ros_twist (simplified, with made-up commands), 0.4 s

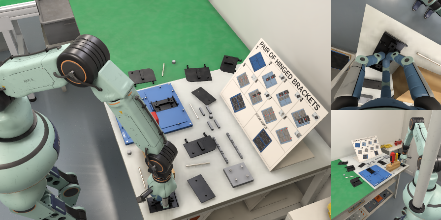R 383 -354 818, 0 0 -100, 10 100 0, 2, tips 0 -11 147, 7 5 147, -7 4 146. Base. Camera 194 -922 1927, 23 63 -74, 94 -34 -1

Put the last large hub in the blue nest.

twist: {linear: {x: 0.000, y: 0.000, z: 0.024}, angular: {x: 0.00, y: 0.00, z: 0.00}}
gripper: {position: 0.000}
thumb: {thumb_x: 0.000, thumb_y: 0.000, thumb_z: 0.000}
index: {index_x: 0.000, index_y: 0.000, index_z: 0.000}
middle: {middle_x: 0.000, middle_y: 0.000, middle_z: 0.000}
cmd_vel: {linear: {x: 0.000, y: 0.000}, angular: {z: 0.000}}
